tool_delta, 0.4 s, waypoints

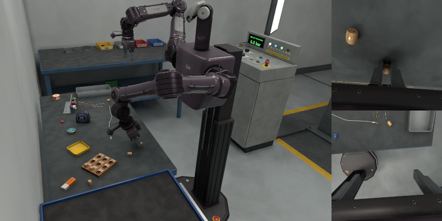R -203 499 1544, 0 100 0, -43 0 90, 110. L -99 760 1049, 36 92 16, -40 0 92, 14. Base. Camera 775, 2 48 88, 100 -5 0

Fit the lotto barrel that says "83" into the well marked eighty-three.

R500500500500500500500 L495496458500511499486 B500500500
